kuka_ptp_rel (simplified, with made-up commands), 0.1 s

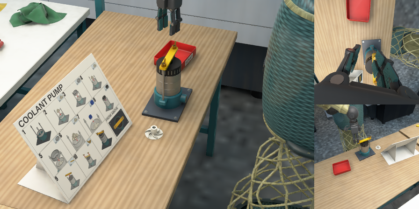R joints 147 33 34 126 -57 -56 -11, 576 -159 278, 0 -1 -100, -94 35 -1, 44. Torso joints 656. Camera 122 1357 1131, 25 -75 -61, -95 -31 0

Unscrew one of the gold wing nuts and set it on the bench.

PTP_REL {A1 -0.08, A2 0.00, A3 0.88, A4 0.84, A5 -0.61, A6 0.09, A7 -2.56}
